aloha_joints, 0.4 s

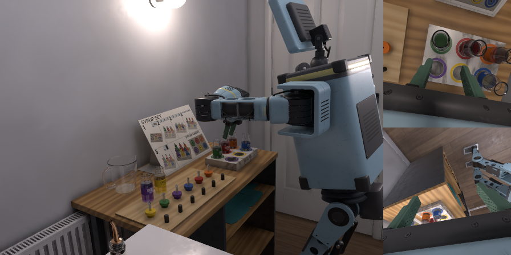R joints 146 93 -118 125 -72 93 130, 312 -394 1096, 2 25 -97, -100 8 0, 110. L joints 102 21 -91 107 69 -90 -87, 467 48 1019, 32 3 -95, 13 -99 1, 55. Torso joints 490. Base. Camera -428 1278 1470, 66 -71 -26, -74 -67 -5
[1.782, 0.372, -1.580, 1.870, 1.206, -1.570, -1.513, 0.50, 2.544, 1.628, -2.055, 2.187, -1.257, 1.628, 2.262, 1.00, 0.490, 0.000, 0.000, 0.000]

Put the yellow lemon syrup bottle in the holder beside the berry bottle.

[1.777, 0.671, -1.567, 2.006, 1.209, -1.524, -1.670, 0.50, 2.544, 1.628, -2.055, 2.187, -1.258, 1.629, 2.263, 1.00, 0.490, 0.000, 0.000, 0.000]
